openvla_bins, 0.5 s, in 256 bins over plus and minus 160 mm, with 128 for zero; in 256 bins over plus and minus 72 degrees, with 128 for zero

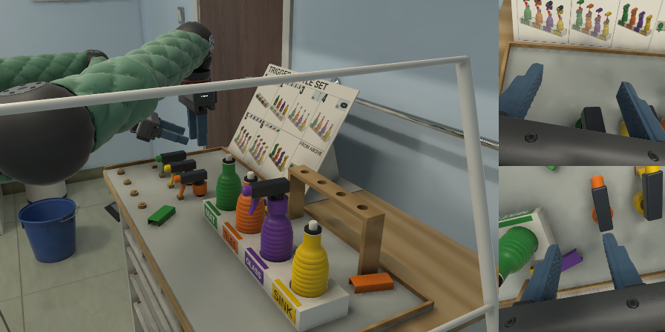R -117 -66 1026, 1 93 37, -44 -33 83, 44. L -184 -85 1230, 89 29 36, 24 36 -90, 78. Base. Camera 498, 0 -93 -38

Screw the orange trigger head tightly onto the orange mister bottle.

116 166 165 128 126 127 102 128 128 128 128 128 128 182 128 128 128
